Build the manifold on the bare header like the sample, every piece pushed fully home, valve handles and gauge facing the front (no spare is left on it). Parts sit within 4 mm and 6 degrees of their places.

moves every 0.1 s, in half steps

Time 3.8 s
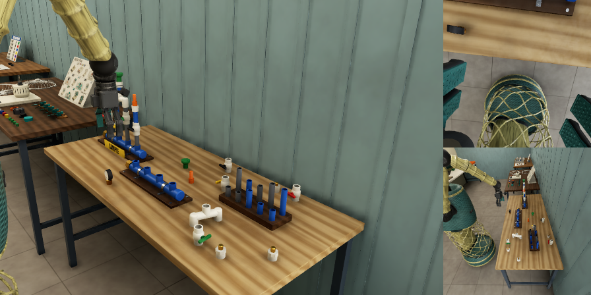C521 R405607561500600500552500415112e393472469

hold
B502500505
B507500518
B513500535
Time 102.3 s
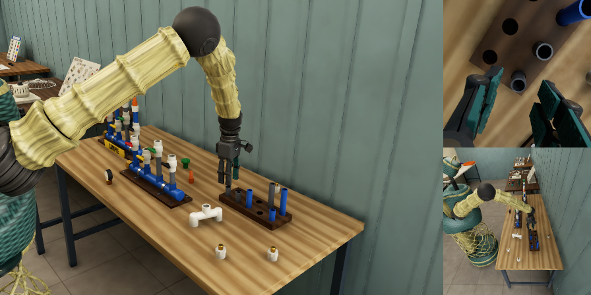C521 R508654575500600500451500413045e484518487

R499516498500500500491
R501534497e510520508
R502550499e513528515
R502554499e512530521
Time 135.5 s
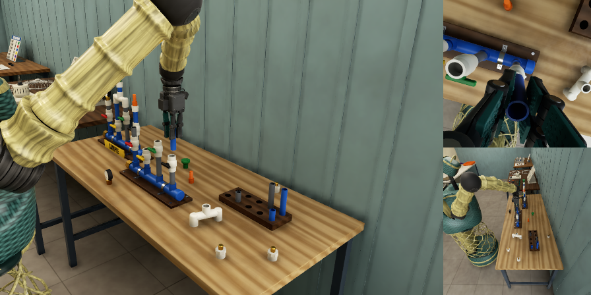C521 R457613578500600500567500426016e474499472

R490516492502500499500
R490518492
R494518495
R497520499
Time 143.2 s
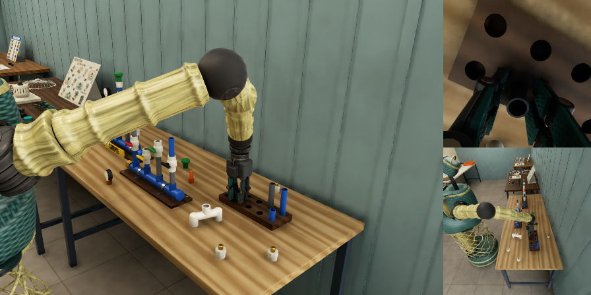C521 R517668565500600500580500440023e499539469

hold
hold
hold
hold
R500488500
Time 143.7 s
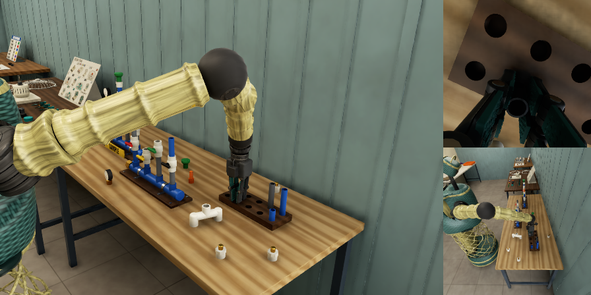C521 R517668565500600500580500440016e499539469

R500472500
R496444501e494478480
R490420502500502500500e489466474
R472402509500504500500e481452479
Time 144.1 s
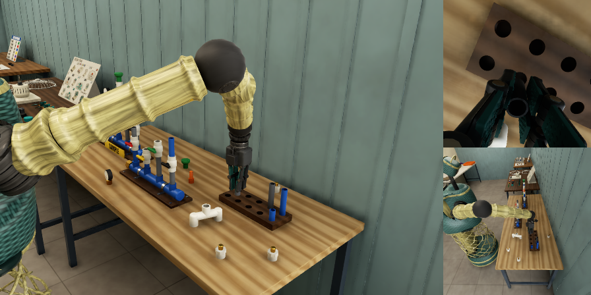C521 R516654565500600500579500439016e498534465

R452398519500506500500e473446489
R432404528498506501500e470444502
R420414531498506501500e467446513
R410426535498506501500e466448521
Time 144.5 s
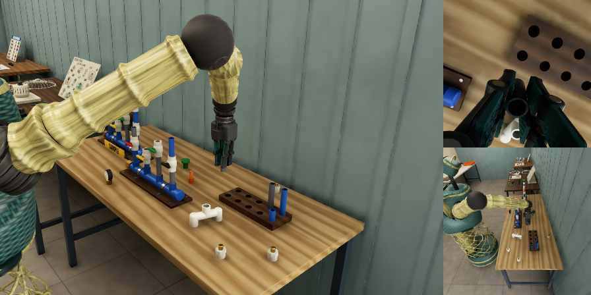C521 R501634571501600500576500435016e491521464

R404432537500506500500e465450524
R401436539500506500500e463452528
R398438539499508503500e461452532
R400440538499508503500e460454533
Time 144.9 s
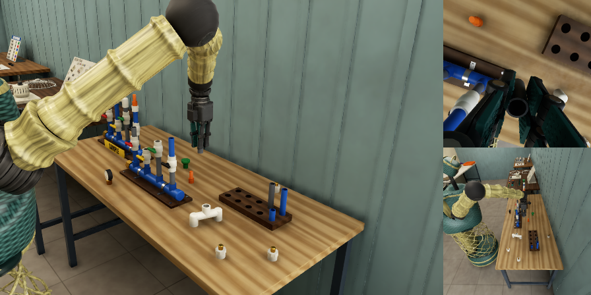C521 R479620579500600500573500431016e483510470

R401438539501506502500e460456533
R401440539500506500500e456458535
R400444538500506500500e453460537
R402460538499506503500e455466541
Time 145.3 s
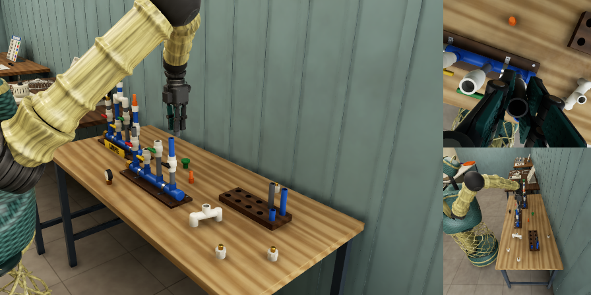C521 R457607588501600500569499428016e473500478

R410474535499504503500e461472542
R432502528501504502500e472486541
R454526517e485498535
R477532509501502502500e495506525
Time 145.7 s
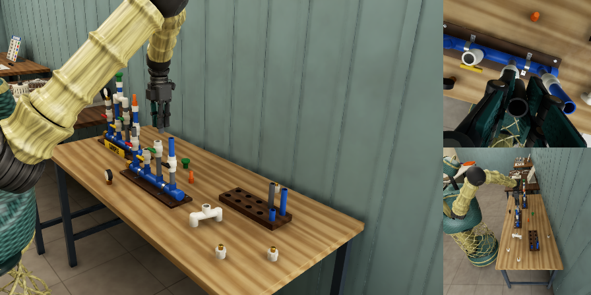C521 R443609593500600500567500426016e466496487

R492524503e500506514
R498512501e502504506
Re501502502
hold
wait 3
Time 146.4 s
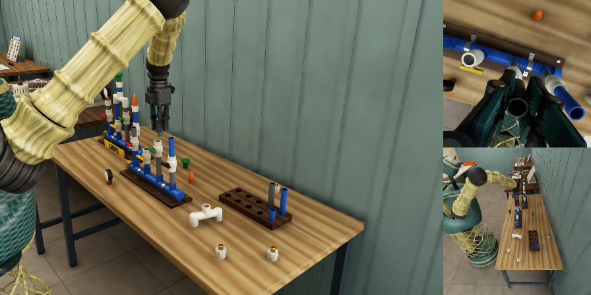C521 R443612593500600500567500426016e466497489

R502500499
hold
hold
hold
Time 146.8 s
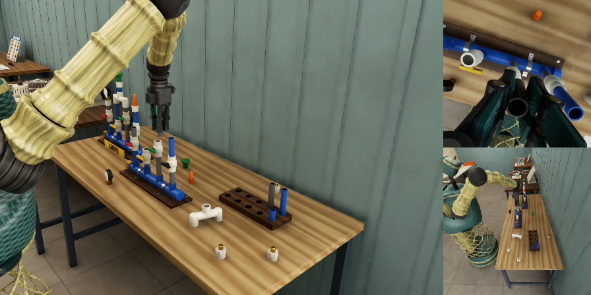C521 R443612593500600500567500426016e466497489

R490508500
R483518500
R484520501
R491518501
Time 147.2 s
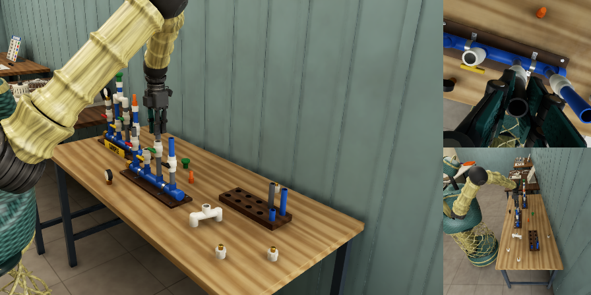C521 R441615593500600500567500426016e465497491

R496518501
R498520501
R500522500e506510508
R500524500e507512507
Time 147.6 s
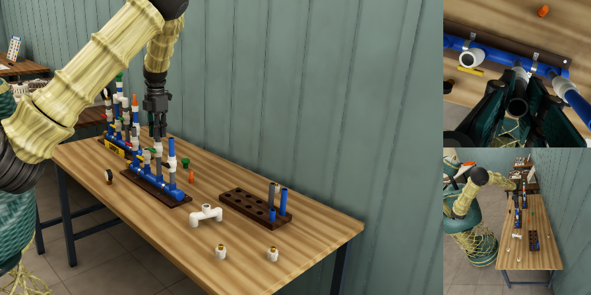C521 R440619593500600500567500426016e465498493

R500528500e507512510
R500534500
R500536500
R501532497
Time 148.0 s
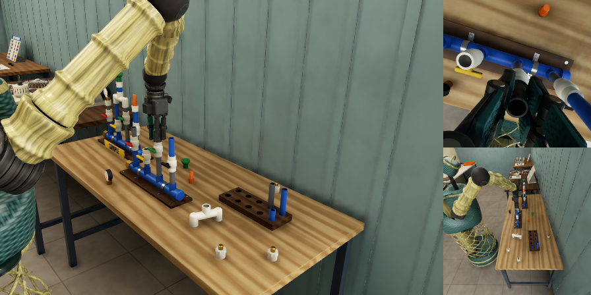C521 R440621593501600500567500426016e465499495

R501530497
R502528499
R502520499
R502510499
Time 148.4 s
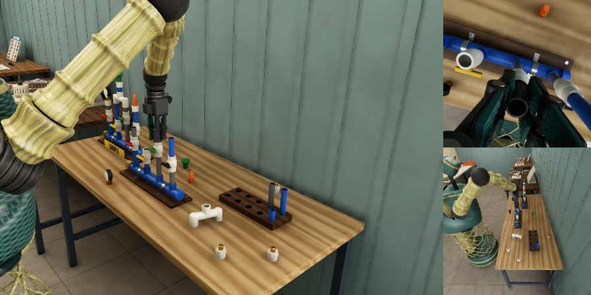C521 R441621593500600501567500426016e465499494

R499508498
R499508498
hold
hold
R500500500500500500500
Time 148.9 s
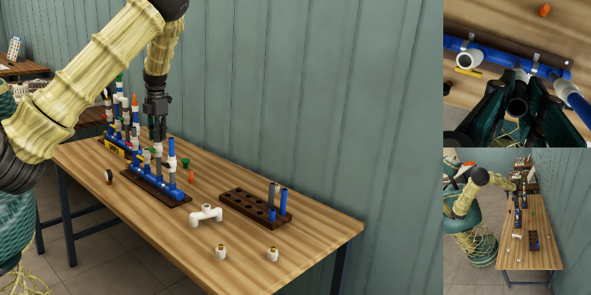C521 R440621593500600501567500426016e465499494

hold
hold
hold
R500500500500500500510
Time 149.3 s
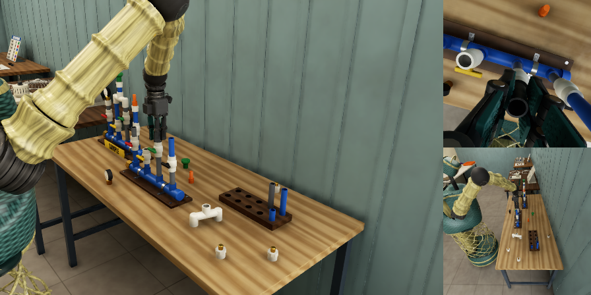C521 R441621593500600501567500426017e465499494

R500500500500500500503
hold
hold
hold
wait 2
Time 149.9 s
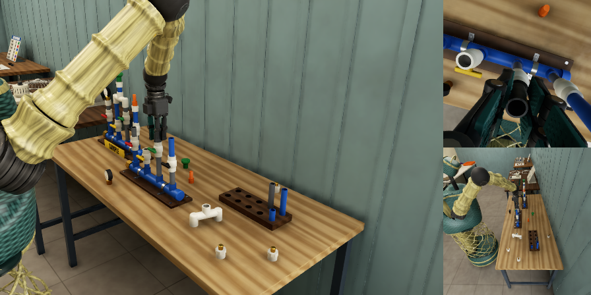C521 R441621593500600501567500426020e465499494

R500486500500500500518
R500470500
R499446498500498500500e497486475
R505432497500496500500e501486466
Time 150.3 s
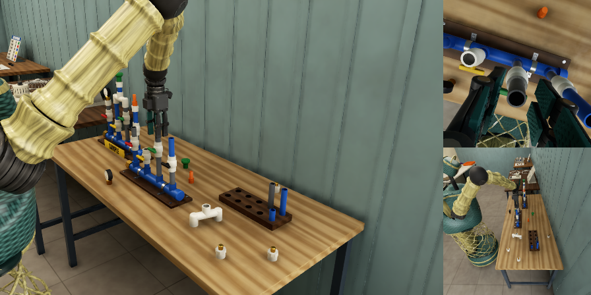C521 R441615593500600501568501426037e465497491

R530442487500488500500e515498455
R561464475500480500500e533514446
R590492462498472501500e552530438
R608510452497468499500e561544433
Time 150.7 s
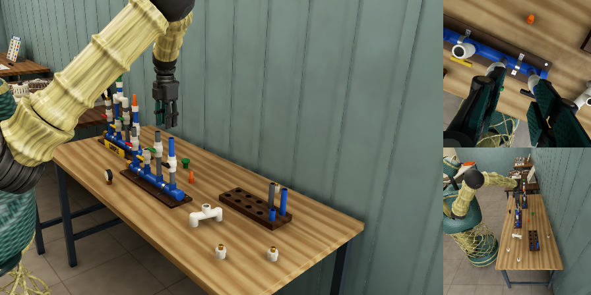C521 R453606588500600501577501437037e471499479

R614522450499466498500e561550433
R614528450499466498500e557552434
R614532450499466498500e552554438
R614534450499466498500e546554439
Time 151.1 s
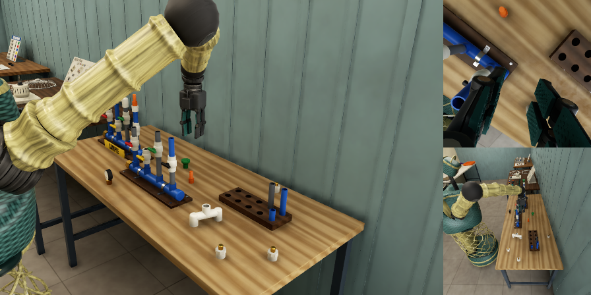C521 R478612577500600500591501459037e484511464

R614532450499466498500e542554442
R614530450499466498500e537552445
R614532450499466498500e532552448
R612532451501466497500e529552453
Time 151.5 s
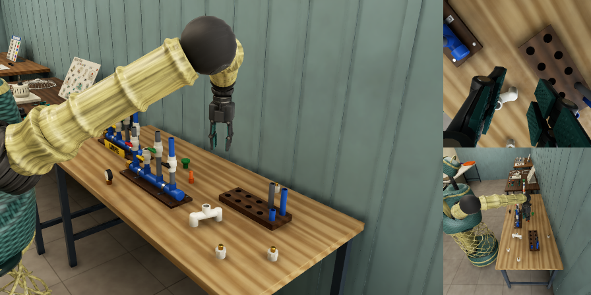C521 R503619566499600500599501484037e493523452

R614532450501466497500e526550457
R614532450499466498500e524548464
R613532453499466498500e520548469
R613532453499468498500e519548475
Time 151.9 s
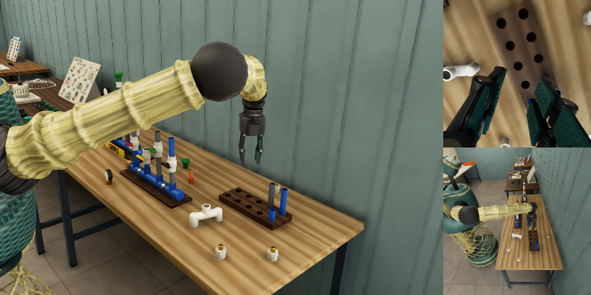C521 R529626555499600500599501510037e498534443

R608534452501468497500
R599536456501470497500
R581538466499474498500
R560536478499480498500e510530500
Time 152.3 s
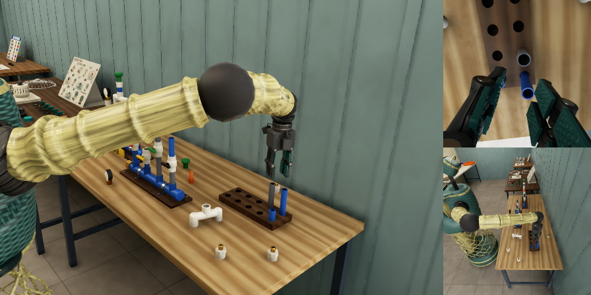C521 R550634545499600500595501532037e502543440

R534530489501486497500
R515520494501492497500
R503508498
R498500501
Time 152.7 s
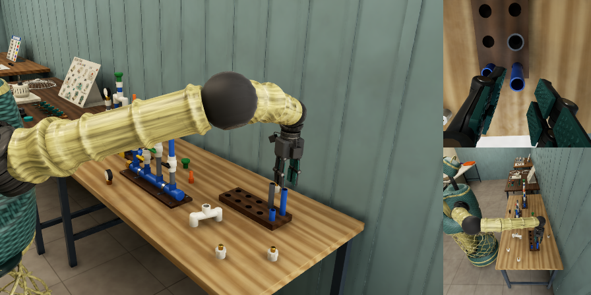C521 R555639543500600500592500539037e503547440

hold
hold
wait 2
R497498502
hold
